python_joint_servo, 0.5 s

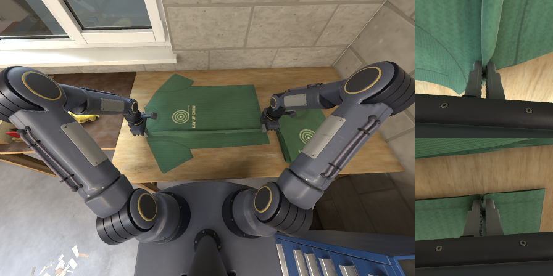R joints 23 40 7 100 -38 40 -78, 461 -328 775, 0 0 -100, -100 0 0, 5. L joints 17 40 2 101 -35 38 -78, 462 305 774, 1 0 -100, -100 0 -1, 5. Torso joints 472. Base. Head -2 61. Camera 38 -3 1468, 48 -2 -87, -4 -100 0
right.servo_j([0.394, 0.701, 0.115, 1.744, -0.662, 0.693, -1.370])
right.gripper.move(0.005)
left.servo_j([0.293, 0.707, 0.040, 1.767, -0.608, 0.658, -1.353])
left.gripper.move(0.005)
torso.move(0.472)
base.move(0.000, 0.000, 0.000)
head.move(-0.043, 1.063)

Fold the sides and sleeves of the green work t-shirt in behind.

right.servo_j([0.394, 0.704, 0.114, 1.744, -0.663, 0.691, -1.369])
right.gripper.move(0.000)
left.servo_j([0.284, 0.713, 0.031, 1.766, -0.615, 0.660, -1.343])
left.gripper.move(0.000)
